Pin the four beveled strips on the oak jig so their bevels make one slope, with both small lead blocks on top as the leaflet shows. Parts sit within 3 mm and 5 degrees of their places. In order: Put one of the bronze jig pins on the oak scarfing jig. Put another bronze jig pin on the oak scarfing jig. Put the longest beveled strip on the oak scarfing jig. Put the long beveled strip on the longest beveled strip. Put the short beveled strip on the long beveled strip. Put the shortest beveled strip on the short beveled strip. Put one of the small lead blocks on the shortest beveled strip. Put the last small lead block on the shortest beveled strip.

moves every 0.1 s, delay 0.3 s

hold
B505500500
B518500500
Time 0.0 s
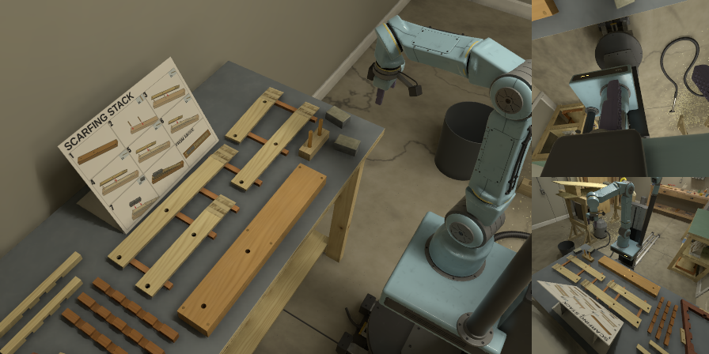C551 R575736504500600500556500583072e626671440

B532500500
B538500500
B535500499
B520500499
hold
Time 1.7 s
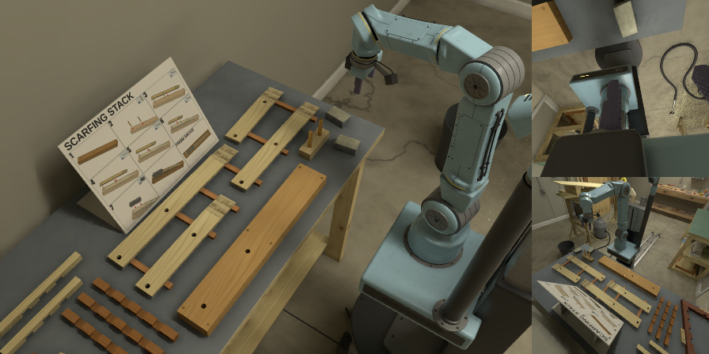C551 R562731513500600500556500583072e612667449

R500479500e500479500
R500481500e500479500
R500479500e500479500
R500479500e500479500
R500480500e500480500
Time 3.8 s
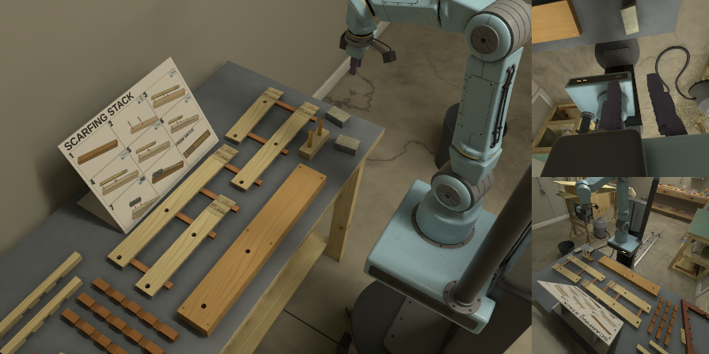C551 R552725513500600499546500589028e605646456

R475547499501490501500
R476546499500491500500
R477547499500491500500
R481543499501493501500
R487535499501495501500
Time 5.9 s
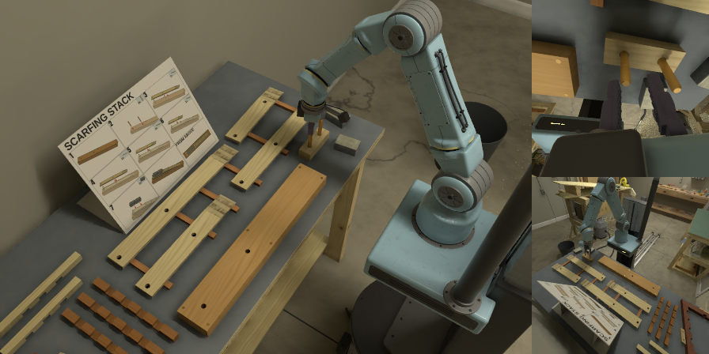C551 R532775512500600500520500598028e574662479

hold
hold
hold
R500500500500500500472
hold
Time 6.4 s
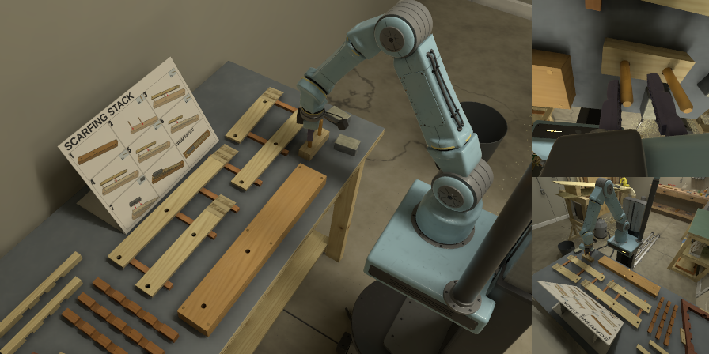C551 R532780512500600500520500598028e572664481

hold
hold
hold
hold
hold
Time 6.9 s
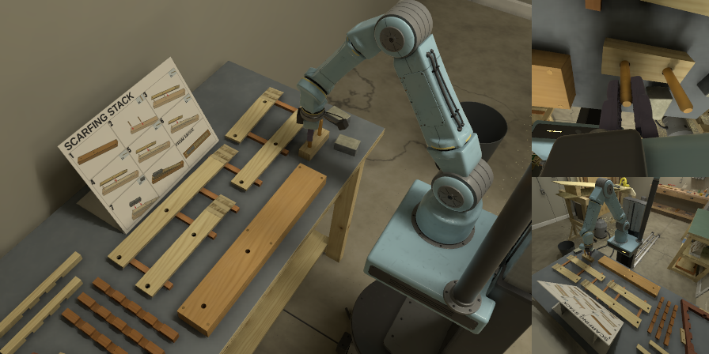C551 R532780512500600500520500598011e572664481

hold
R500494500
R500486500
R500475499500499500500
R498468494500498500500
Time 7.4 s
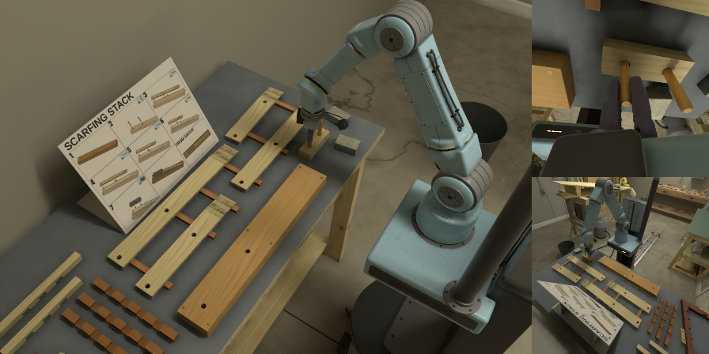C551 R532779512500600500520500598010e573664481

R490468481500495500500
R483473467500492500500
R478484457500489500500
R476492452500488500500
R475497452500488500500
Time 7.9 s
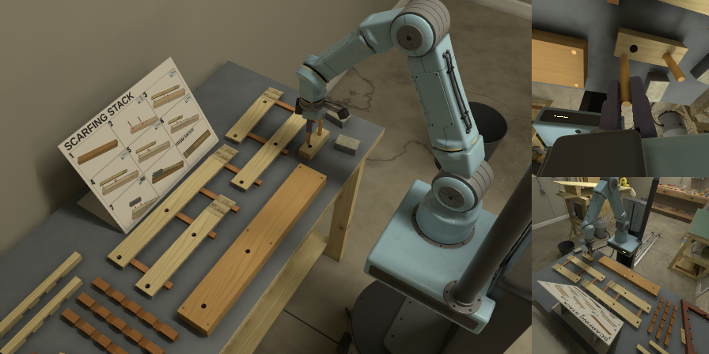C551 R527764502500600500511500599010e579657472

R475499452500488500500
R475500452500487500500
R474500450499487500500
R475500452499488500500
R475500452500488500500
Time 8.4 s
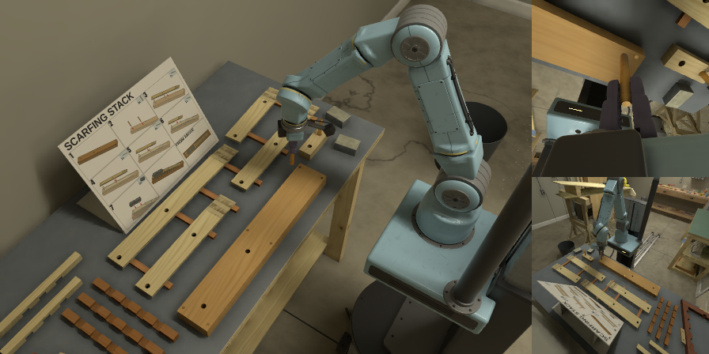C551 R513762476500600500487500599010e574657462

R475500452500488500500
R476499452500488500500
R476500452500487500500
R475500452500487501500
R474500452500488501500
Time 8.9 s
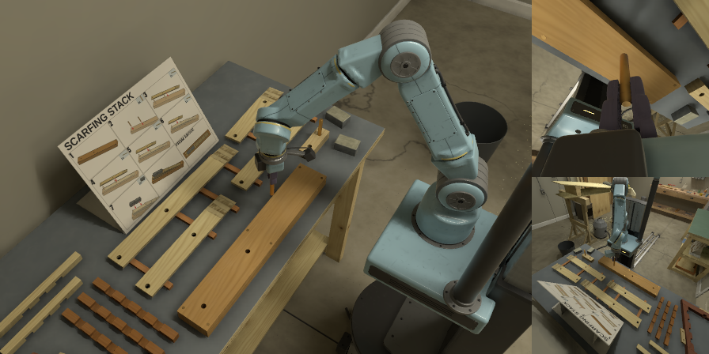C551 R500762452501600500467500594010e565660453

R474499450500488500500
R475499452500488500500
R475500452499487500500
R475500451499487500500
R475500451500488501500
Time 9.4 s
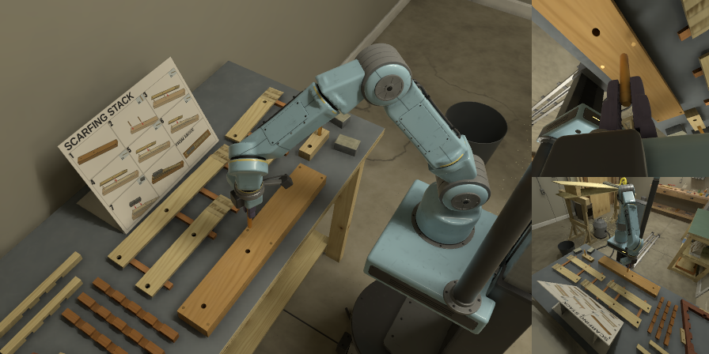C551 R486762425500600500445500584010e553668443

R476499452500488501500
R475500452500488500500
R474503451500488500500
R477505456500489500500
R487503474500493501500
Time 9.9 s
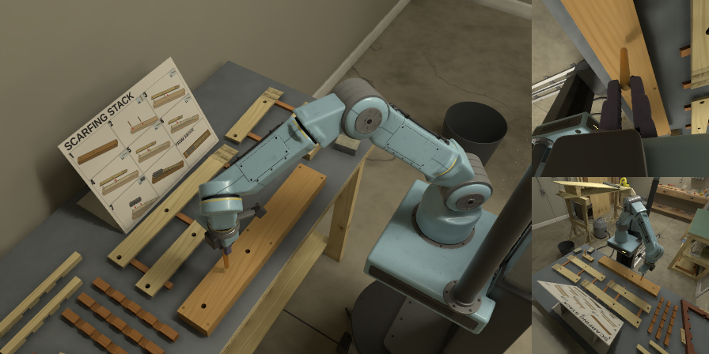C551 R470763396500600500426500567000e541681430

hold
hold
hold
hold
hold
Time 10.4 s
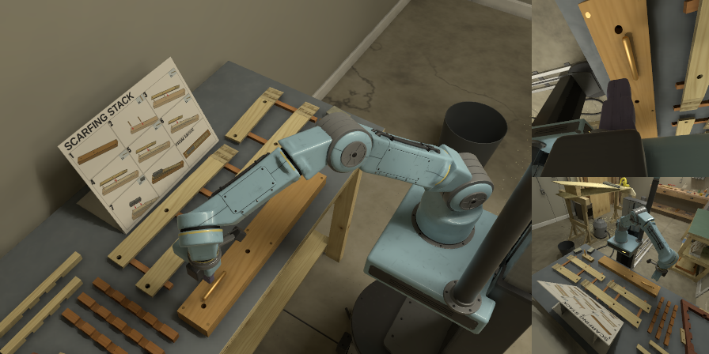C551 R465764387500600500420499560000e536689422

R500500500500512500528
R500500500500526500500
R500500500500539500500
R500500500499547500500
R500500499499551500500
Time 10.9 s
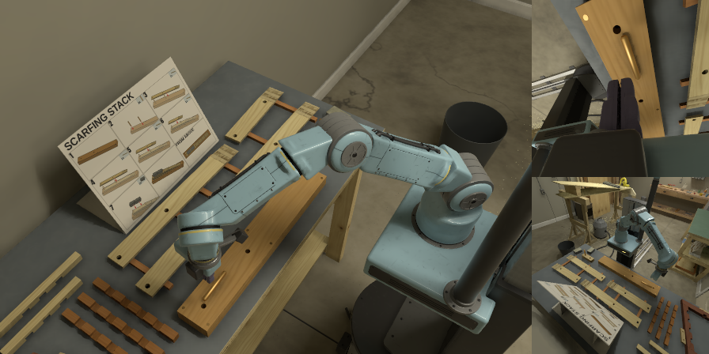C551 R465764387500600500433499574012e536689421

R500500500500553500500
R500500500500553500500
R500500500500554500500
R500500501500554500500
R500500500499553500500
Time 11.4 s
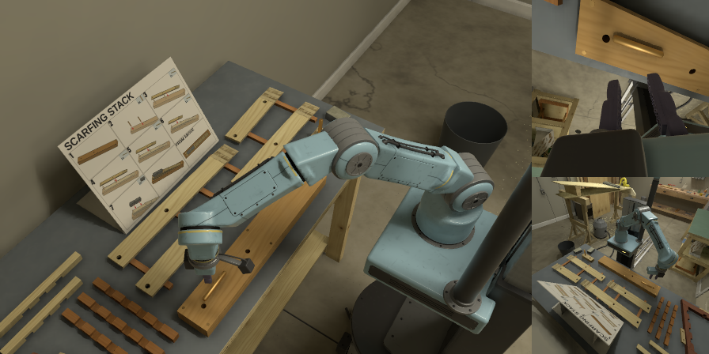C551 R465764387500600500522500598028e539688415

R500500500499553500500
R500500500500554500500
R500500500500553500500
R500500500500552500500
R500500501499547500500
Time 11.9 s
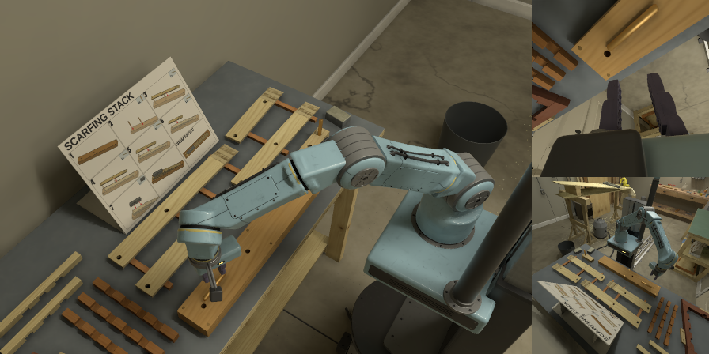C551 R465764387500600500597500522028e541688409

R500500500499540500500
R500500501500529500500
R500500500500519501500
R500501501498510502500
R501502503496503503500
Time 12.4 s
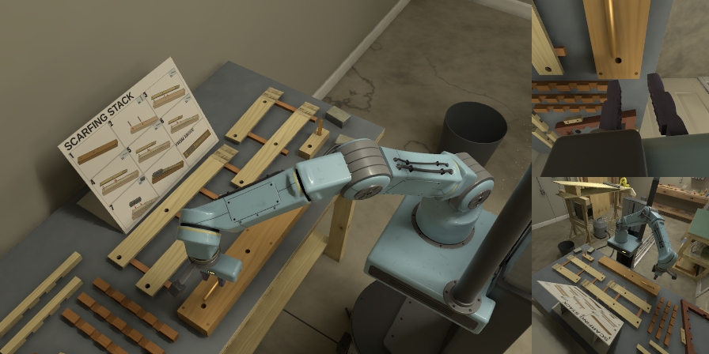C551 R465764387500600500587500451028e543689403

R501505506492500505500
R501506508487499507500
R502507510485499509500
R503508510484500510500
R503508510483500510500
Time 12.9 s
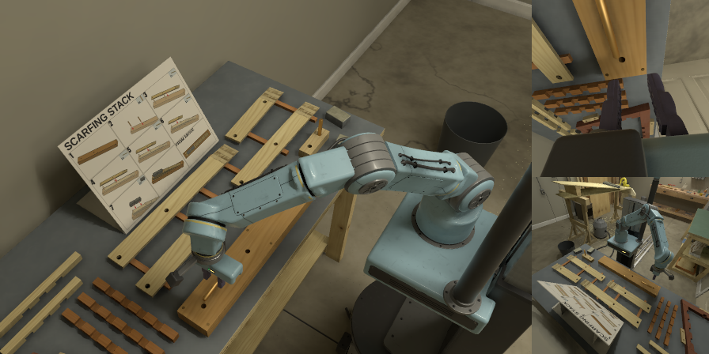C551 R466766389492599488584500446028e545684408

R503508511483499509500
R503509511484499509500
R503510511484499510500
R502509510484500510500
R502510510485500509500e489509555
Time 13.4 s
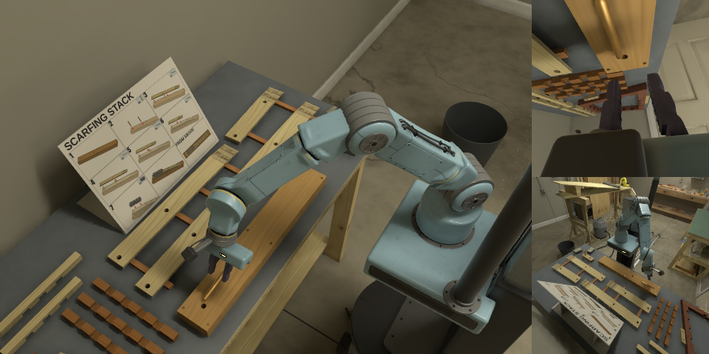C551 R467770395475588460584500446028e546676427

R502512509486499508500e488516553
R502513507488499507500e488522553
R501512505493500504500e490521541
R501510502e493514522
R501509499499499500500e495509509
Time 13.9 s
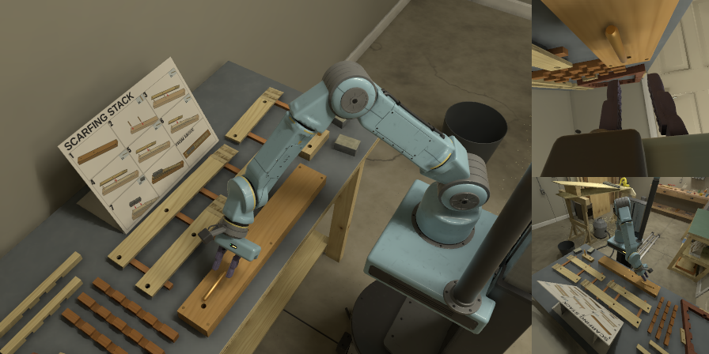C551 R468776400461569439584500446028e540682456

R500506500e497506504
Re498503502
hold
R500500500
hold
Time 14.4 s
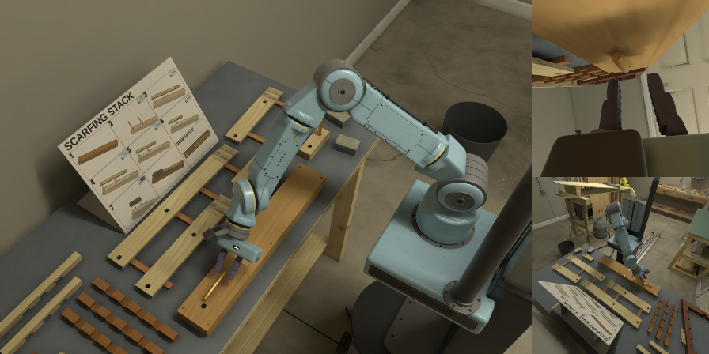C551 R469780401461567437585500447028e538687462

hold
R499502500
R497505500500501501500
R497509500
R499512501e494512508
R499511501e495511507
R500509501e496509506
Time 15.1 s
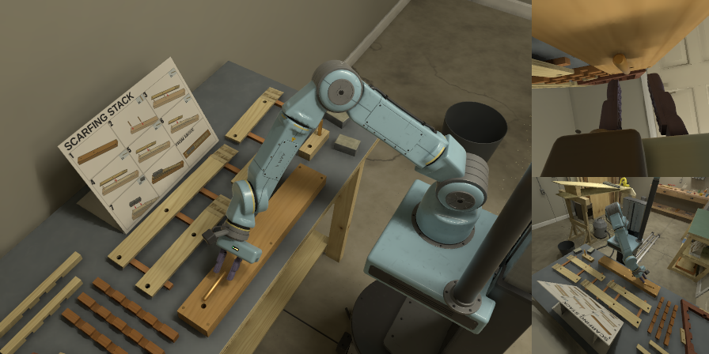C551 R468782401460567438584501446028e536690464

Re498505503
R500501499
hold
R500500500500500500472
hold
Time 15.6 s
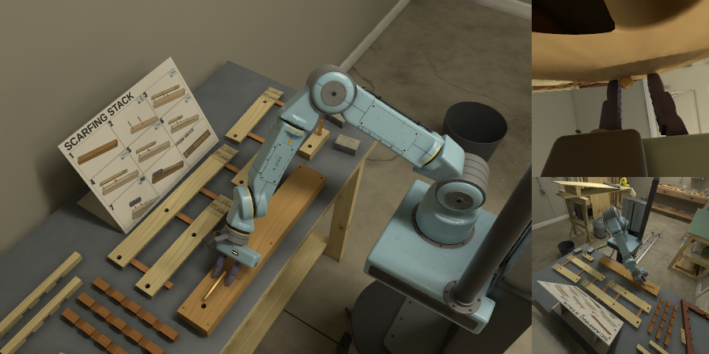C551 R468786401459567438584501446028e535693467

hold
hold
hold
hold
hold
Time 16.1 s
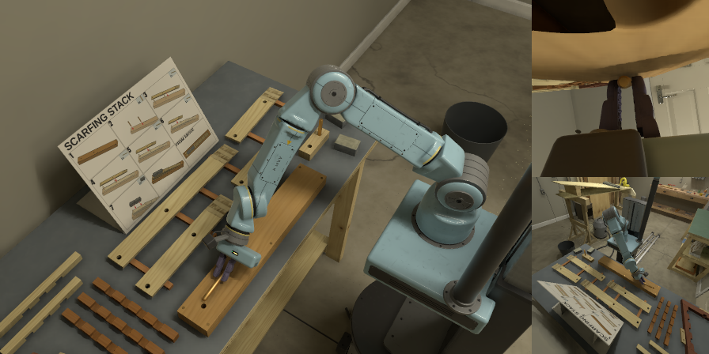C551 R468786401459567437584501446011e535693467

hold
R500494500
R500487500
R500476499
R500469499501499501500
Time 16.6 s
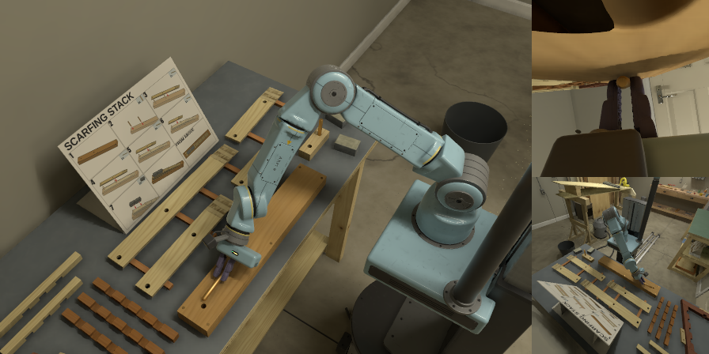C551 R468786401460567438584500446010e535692466

R500466498506495503500
R499469496510491505500
R498477494512489506500
R498485495513488506500
R499490494513488506500
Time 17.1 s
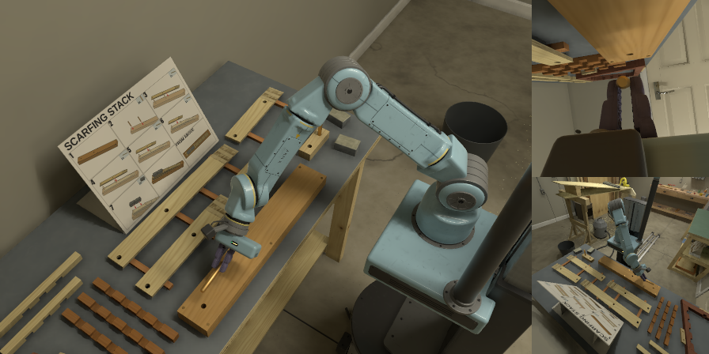C551 R468771400461569439587506451010e543678453

R499492494513488506500
R498494495513489506500
R498495495513489506500
R499496494513488506500
R499497495513488506500
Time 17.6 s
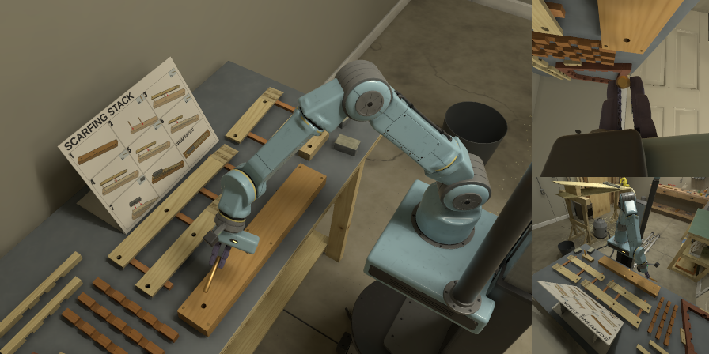C551 R467764397465579449594525476010e548673439

R498497495513488506500
R498497494513488506500
R498498494512489506500
R498499495512489507500
R499500496513488507500
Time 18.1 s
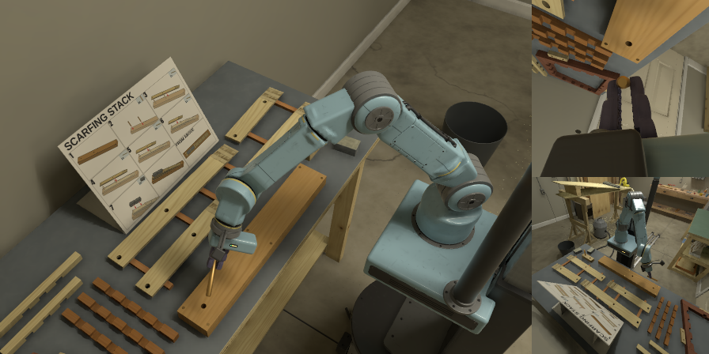C551 R466763394467586462592538505010e550672429

R499499495513488506500
R498499494513488506500
R497500494513489506500
R498500494513489506500
R498500495513489506500
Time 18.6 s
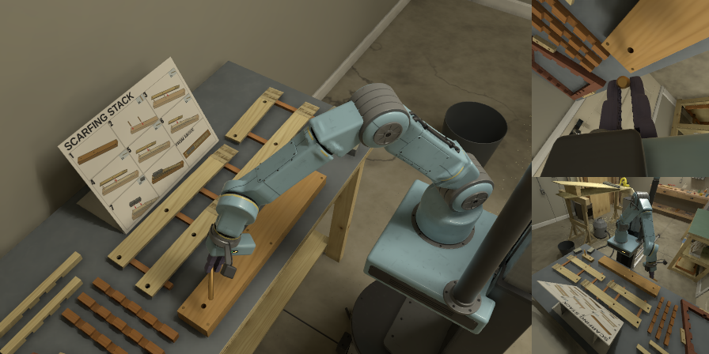C551 R465762391463590476583543535010e552672420

R498500496513488506500
R498501495513488506500
R498500494513489506500
R498500494513489507500
R498500494513488507500
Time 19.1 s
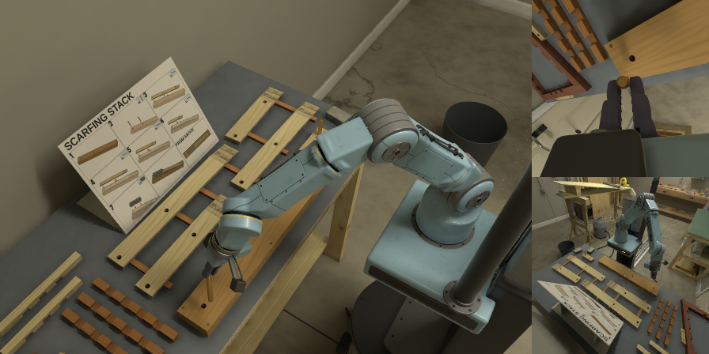C551 R464762389457590490567539563010e554673411

R497500495513488506500
R497501495513489506500
R498501494513489506500
R498501494513489506500
R497502495512488506500
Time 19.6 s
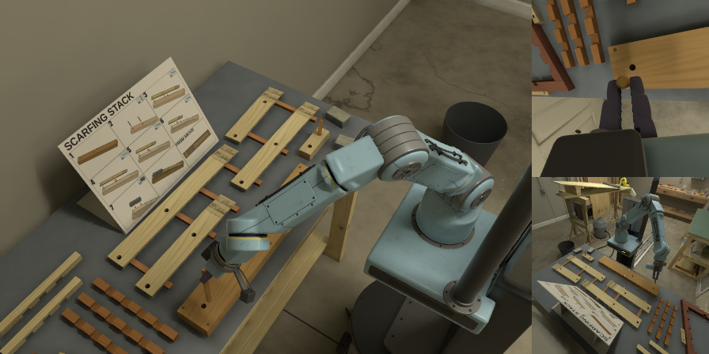C551 R462763385447585502545526586010e557675401

R498503494512488506500
R498504494512489506500
R498505494511491505500
R498507497508493504500
R499509498504496503500
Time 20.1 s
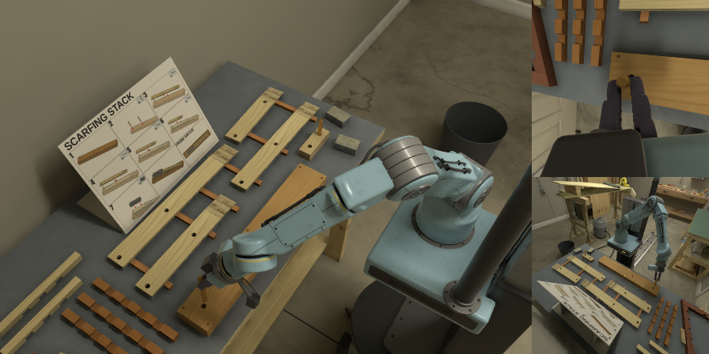C551 R461764382437577508522507597010e561679391

R500509499
R500508500
R500504501
hold
hold
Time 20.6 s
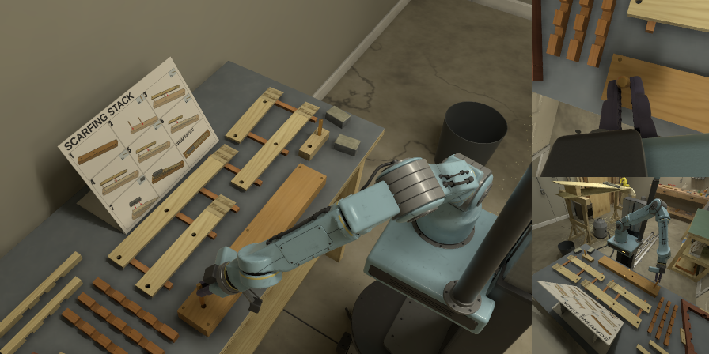C551 R460768381433574510515500599010e562683386

hold
R501502498501500500500
R501504498502500499500
R501506498
R500506499501500500500
R501508499
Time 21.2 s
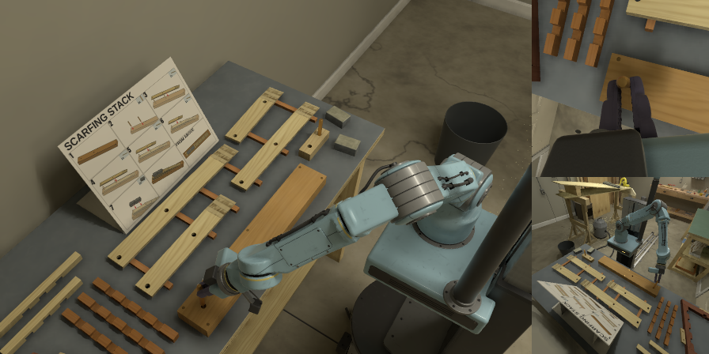C551 R461770381434574511515500599010e561684385

R500509500
R500514500
R500516500
R500512500
R500507500
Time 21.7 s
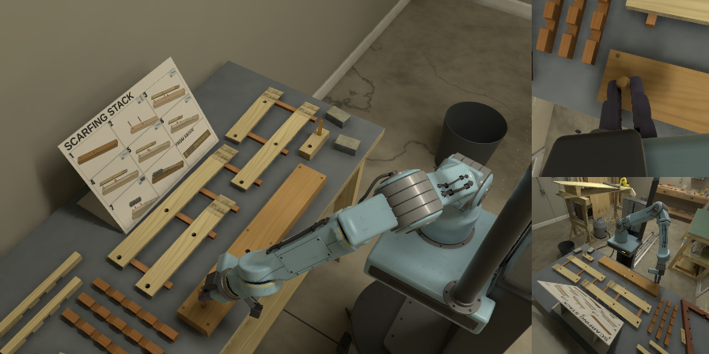C551 R461775381434574512515498599010e560687382

hold
R500501499
hold
hold
R500500500500500500517
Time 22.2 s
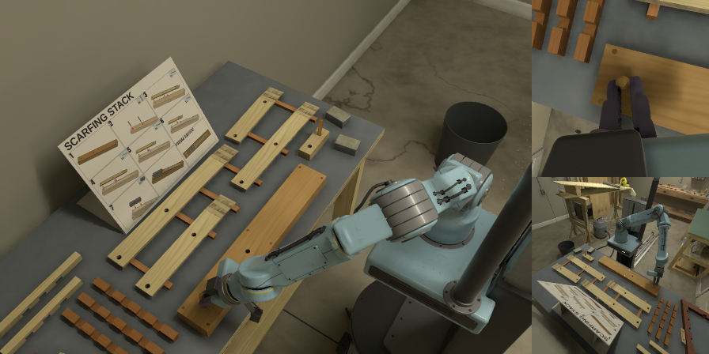C551 R461779381434574512515498599010e560690380

hold
hold
hold
hold
hold
R500494498
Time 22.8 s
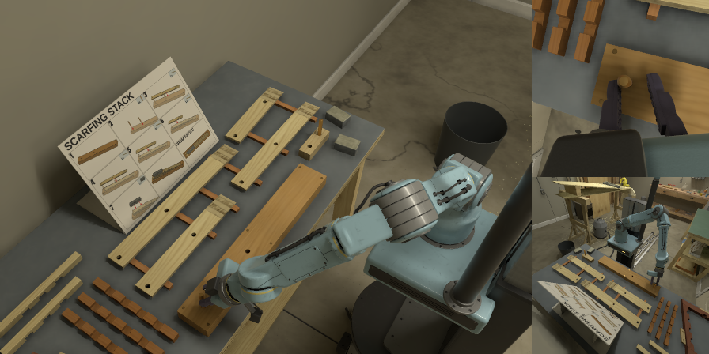C551 R461779381434574512515498599027e560690380

R500486498
R502475502500499499500
R506468510500498498500
R514473526501495497500
R522486539503491495500
R525494547503490493500
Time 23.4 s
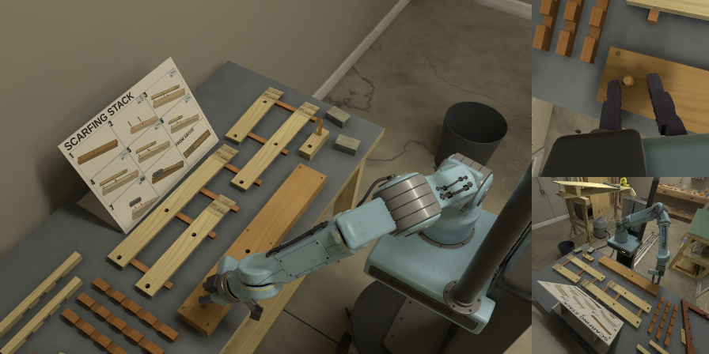C551 R461771381434575511514498599027e562682386

R526498548503490493500
R526501548503489493500
R527501548503489493500
R526500547503490493500
R525501545503491493500
